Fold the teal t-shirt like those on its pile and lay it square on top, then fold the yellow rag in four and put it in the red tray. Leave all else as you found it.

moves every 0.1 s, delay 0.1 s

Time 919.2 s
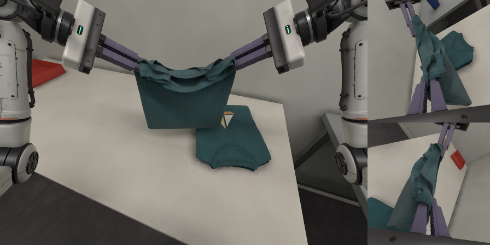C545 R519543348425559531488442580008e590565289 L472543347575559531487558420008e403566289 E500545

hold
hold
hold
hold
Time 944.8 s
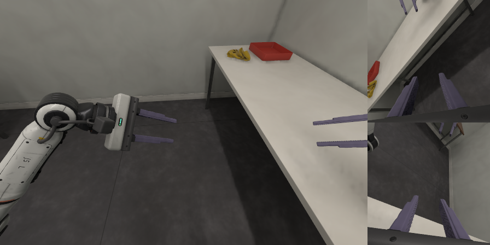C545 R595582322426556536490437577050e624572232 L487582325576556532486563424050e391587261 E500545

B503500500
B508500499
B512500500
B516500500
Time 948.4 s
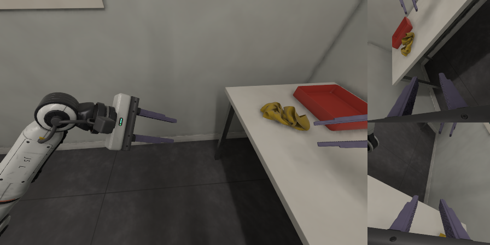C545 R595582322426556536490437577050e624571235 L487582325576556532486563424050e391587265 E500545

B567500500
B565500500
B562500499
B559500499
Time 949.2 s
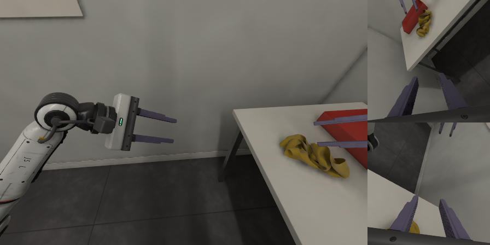C545 R595582322426556536490437577050e624571234 L487582325576556532486563424050e391587264 E500545

B545500500
B542500500
B538500500
B534500500
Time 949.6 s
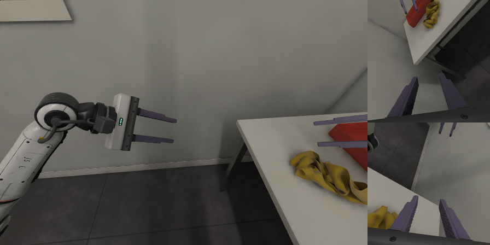C545 R595582322426556536490437577050e624571233 L487582325576556532486563424050e391587263 E500545

B530500500
B527500500
B523500500
B519500500
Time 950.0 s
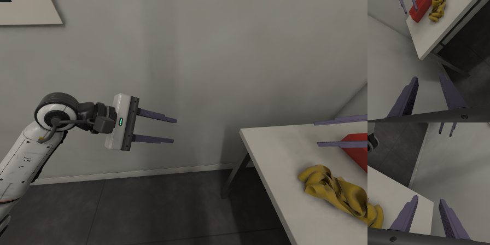C545 R595582322426556536490437577050e624572232 L487582325576556532486563424050e391587263 E500545

B514500500
B510500500
B506500500
B502500499
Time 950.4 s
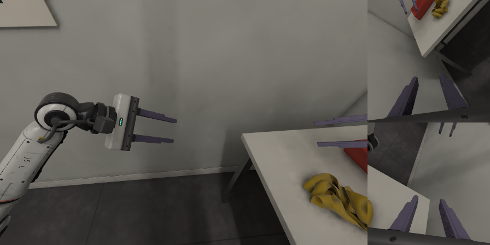C545 R595582322426556536490437577050e624572231 L487582325576556532486563424050e391587262 E500545

B500500496
B500500489
B500500482
B500500475
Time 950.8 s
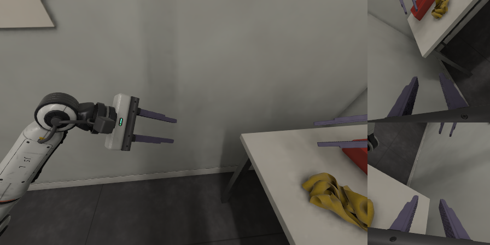C545 R595582322426556536490437577050e625572230 L487582325576556532486563424050e391587262 E500545

R501500499 L501500500 B501500468
B501500461
B500500455
B500500450
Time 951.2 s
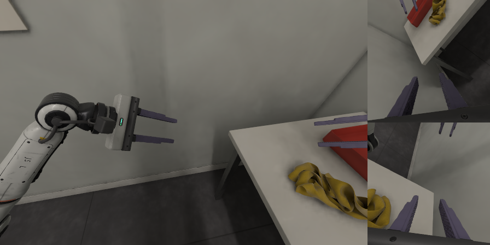C545 R595582322426556536490437577050e625572228 L487582325576556532486563424050e392587263 E500545

B500500444
R500500500 L501500500 B500500439
B500500434
B500500430
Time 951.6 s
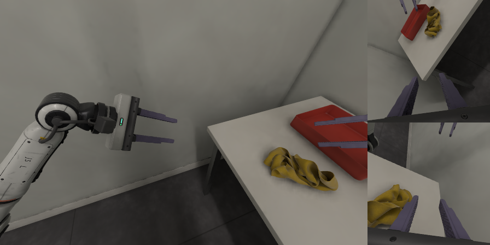C545 R595582322426556536490437577050e625572228 L488582325576556532486563424050e392587265 E500545

B500500426
B500500423
R501500499 B500500420
B500500419
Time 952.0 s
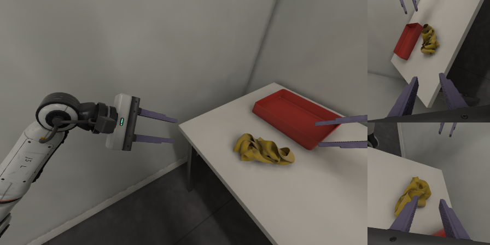C545 R595582322426556536490437577050e625572227 L488582325576556532486563424050e393587265 E500545

R500500500 B500500418
B500500417
B500500417
B500500418
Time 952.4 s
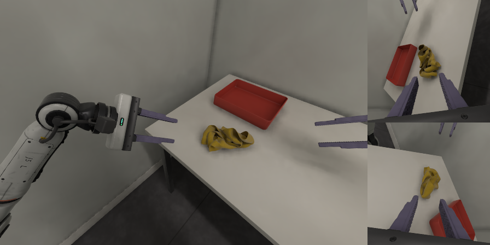C545 R595582322426556536490437577050e625572227 L488582325576556532486563424050e393587265 E500545

B500500419
B500500420
B500500423
B500500427
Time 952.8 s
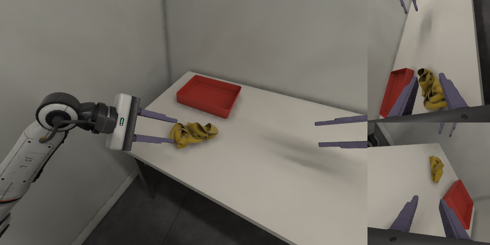C545 R595582322426556536490437577050e625572227 L488582325576556532486563424050e392587265 E500545

B500500430
B500500434
B500500439
B500500444
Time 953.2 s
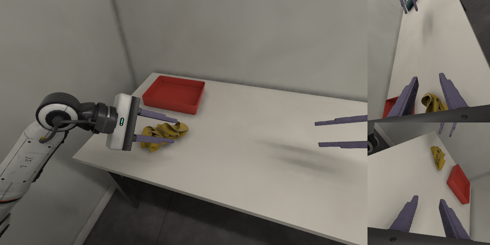C545 R595582322425556536490437577050e625572228 L488582325576556532486563424050e392587264 E500545

R499500500 B500500449
B500500455
L499500500 B500500462
R499500501 B500500469
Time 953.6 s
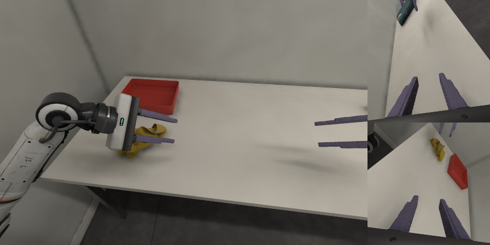C545 R595582322426556536490437577050e624572229 L488582325576556532486563424050e391587263 E500545

B500500475
B500500482
R499500501 L499500500 B500500489
hold
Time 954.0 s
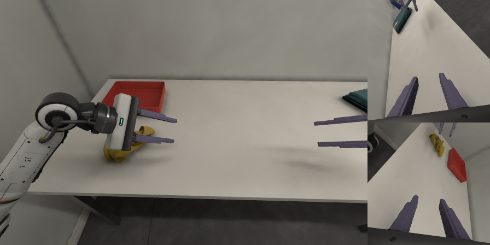C545 R595582322426556536490437577050e624572231 L487582325576556532486563424050e391587262 E500545

R500500500
hold
hold
R500500500 L498501500501505505503
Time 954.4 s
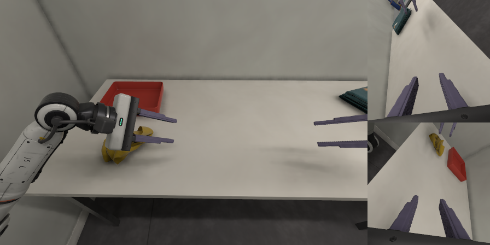C545 R595582322426556536490437577050e624572231 L487582325576556532486563424050e391587262 E500545

L494502500501509509500
L490502501502511511500
L487501501502511511505
L483501502501511511500
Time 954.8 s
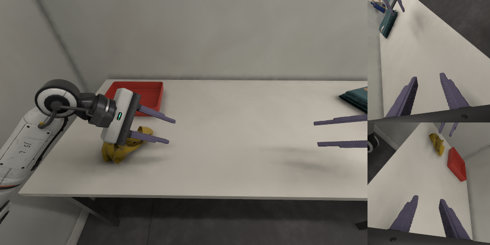C545 R595582322426556536490437577050e624571231 L483582325571567522465561429055e390581269 E500545

L479502504501511511500
L476502505502511511500
L474500506502511511503
L472500507502511512500
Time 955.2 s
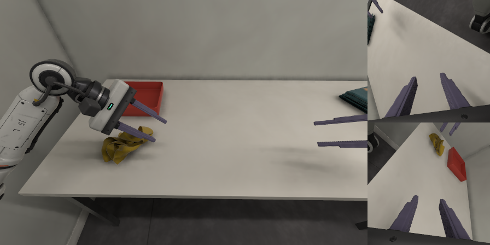C545 R595582322426556536490437577050e624572231 L473583327562577513444555438058e388573274 E500545

L470501507502511512500
L469500507502510511500
L469500507501510511504
L468500508501511511500e491474506
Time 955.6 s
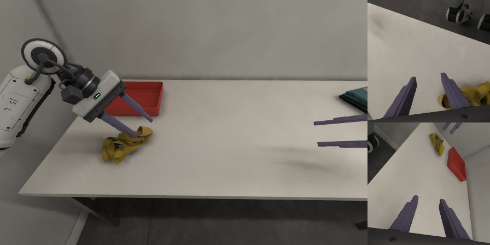C545 R595582322426556536490437577050e624572231 L460583330550587506426545450062e387566278 E500545

L468500509502511511500e487468504
L468500508502511511500e488467503
L469500507502511511503e492471503
L470499508502510511500e495475503
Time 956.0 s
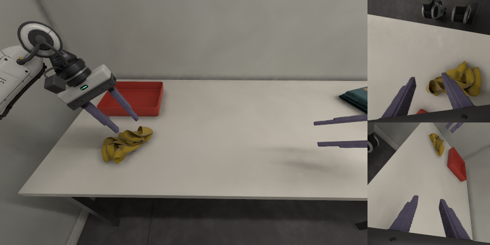C545 R595582322426556536490437577050e624572231 L446583334535594501412533465065e382552279 E500545

L472500507502510512500e497478503
L474500506502511512500e499479504
L477499506502511511503e500482503
L480499505502510511500e500483502
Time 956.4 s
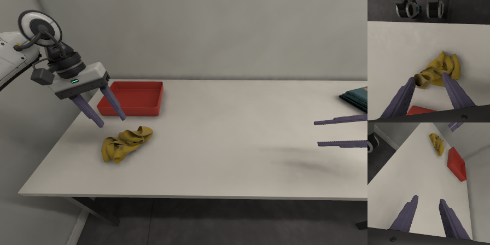C545 R595581322426556536490437577050e624571231 L434583337519598499403518481068e381543280 E500545

L484500505502510511500e502482504
L487500504502511511500e503485504
L491500502502510510500e503486504
L496500501501506507500e502489503
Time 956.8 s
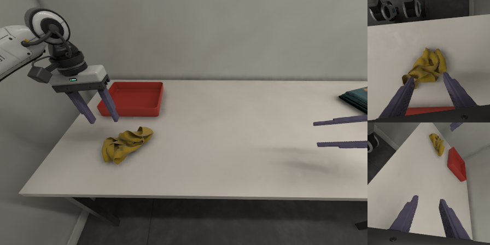C545 R595582322426556536490437577050e624572231 L428583338502600500400502497068e382537282 E500545

L499500500500502503503e502496502
hold
hold
hold
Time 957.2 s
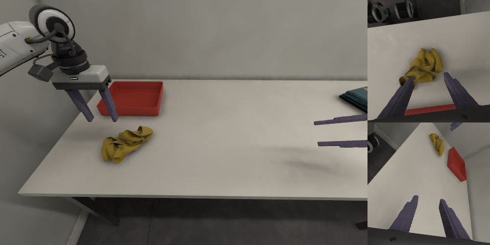C545 R595581322426556536490437577050e624571231 L428582338500600500400500499071e383535282 E500545

hold
B504500500
B517500500
B533500500
B545500500
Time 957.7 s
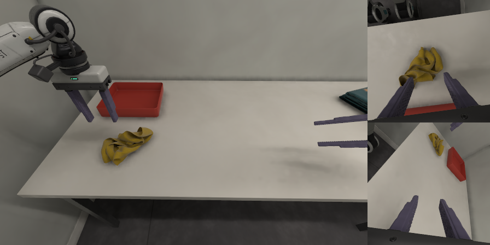C545 R595581323426556537490437577050e624572235 L428582339500600500400500499071e382535285 E500545

B547500500
B541500500
B528500500
hold
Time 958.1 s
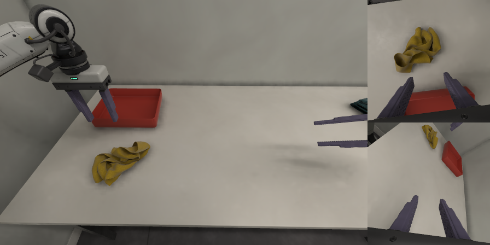C545 R595581322426556536490437577050e624571232 L428583338500600500400500499071e383535283 E500545

hold
hold
hold
hold
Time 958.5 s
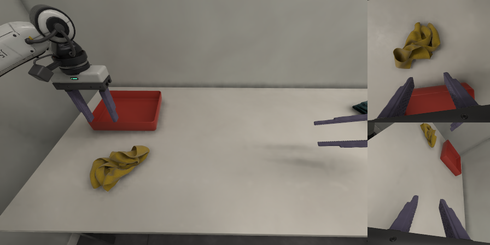C545 R595581323426556536490437577050e624571232 L428582338500600500400500499071e383535282 E500545

hold
L499500499500500500497
R498500499502498496500 L496500499500500500497
R494501499504495492500 L492501498e494497495
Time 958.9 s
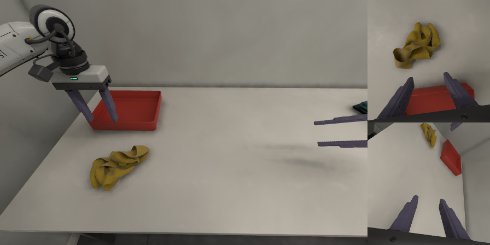C545 R595581322426556536489437577050e624571231 L428583338500600500400500499069e382535282 E500545

R488501498505494491500 L485502495e491496490
R483500497505494491500 L479502493
R479500496505494491500 L473502492
R474499496505494491497 L469502491500500500496
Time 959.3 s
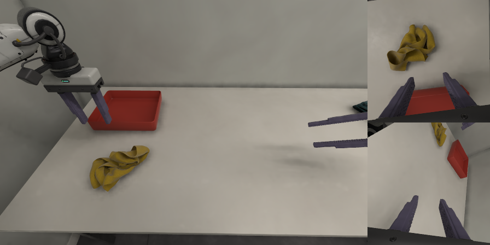C545 R589581321431564534474434570050e625570231 L420583336500600500400500499068e377534276 E500545

R469500495505494491500 L466504490
R466500494505494491500 L465504490
R464500494505494492500 L466504490
R461499495505494492500 L468503491500500500497
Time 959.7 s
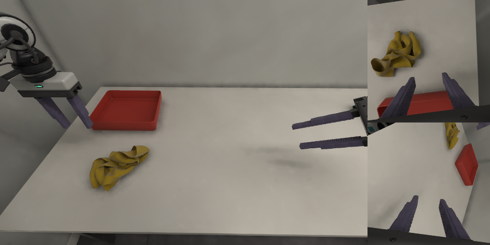C545 R575582319438571534458434562047e625570231 L405585331500600500400500499064e370535266 E500545

R460499495505495492500 L472502492
R459499495505495491500 L476502493
R458499496505494491500 L483502495
R458499496505494492500e497494528 L489502497
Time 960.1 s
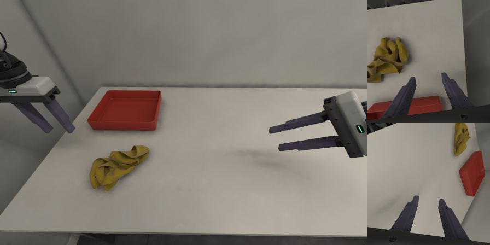C545 R557581317445576534444436553047e627564237 L394586328500600500400500499061e366535260 E500545

R459499497505494492500e490504535 L494501499
R459499498505494492500e484509541
R461500498505494492500e479510544
R464500499505495492497e475510544
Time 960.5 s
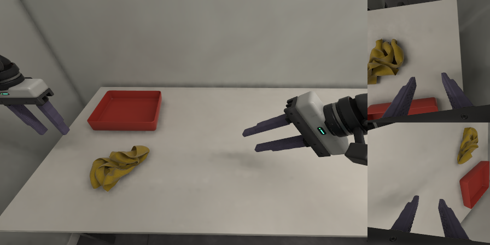C545 R539581315452581535432441543047e620567255 L392586328500600500400500499061e366536259 E500545

R465500500502499495500
R464501500498504498496
R462503501497507499500
R460503502497507499500
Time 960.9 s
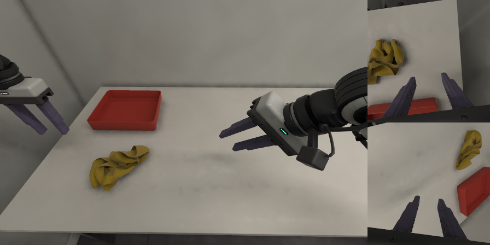C545 R523582315459583537428445543043e606570273 L392586327500600500400500499061e366535259 E500545

R457504502497507499500e464492537
R456505502497507499500e466484534
R456506503497507499500e465480532
R455506503497507500497e461485528
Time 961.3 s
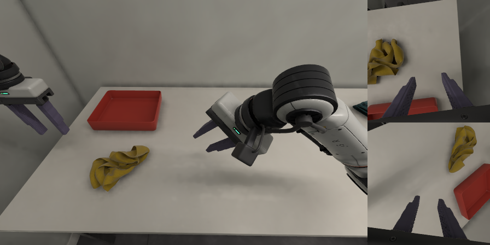C545 R504584316465586537432449554043e589565289 L392586328500600500400500499061e366536259 E500545

R455507503497507500500e459484524
R455507503497507500500e457488519
R456507504497507500500
R457508504497507500500
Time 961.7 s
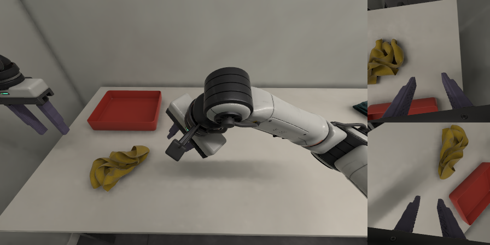C545 R485587317471588537438453563040e569560298 L392586328500600500400500499061e366536259 E500545

R459507503497507499500
R461507503497507500497e460491505
R463507503497507500500
R467506504497507500500
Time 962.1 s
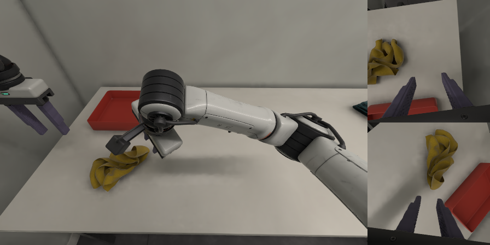C545 R467590319476590536445457572037e551556300 L392586327500600500400500499061e366536259 E500545

R470506503497507500500
R473506502497507500500e472492497
R478505502497507500500e476491497
R483503502497507500497e481489498
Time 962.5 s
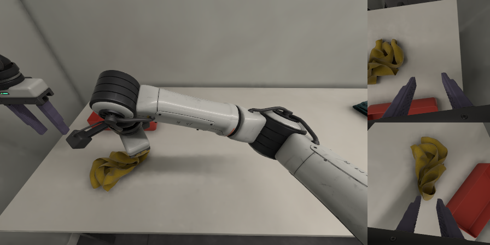C545 R454593320482592534453462579037e537553299 L392586328500600500400500499061e366536259 E500545

R489502501497507500500e486489499
R493502500497506499500e491490499
R497501499498503500500
hold
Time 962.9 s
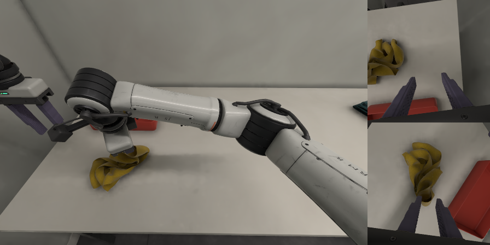C545 R450594320486594531460466585034e532549298 L392586327500600500400500499061e366535259 E500545

hold
hold
hold
hold
R499502502503500500497
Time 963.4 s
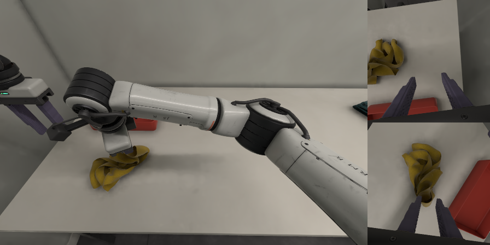C545 R450594320486594531460466585034e533549298 L392586327500600500400500499061e366536259 E500545

R499504504506499501496
R499507505507499502500
R498510506507499502500
R498513506507498502500
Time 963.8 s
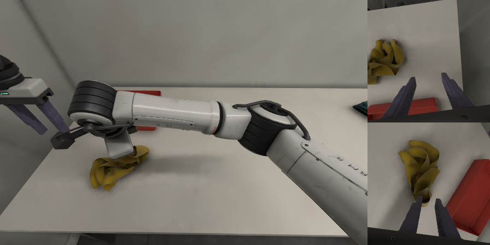C545 R449597322483590540460457581030e534550299 L392586327500600500400500499061e365536259 E500545

R498514506507498502496
R498514506507499502500
R497513507507499501500
R497513507
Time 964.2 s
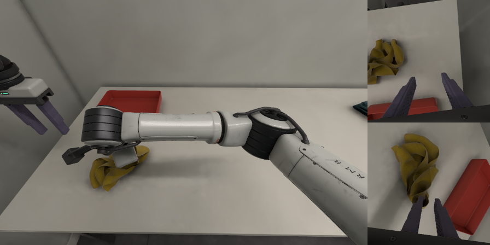C545 R448603325480585549460447575026e536554298 L392586327500600500400500499061e366536259 E500545

R497514507
R497515508
R496516509
R496515509
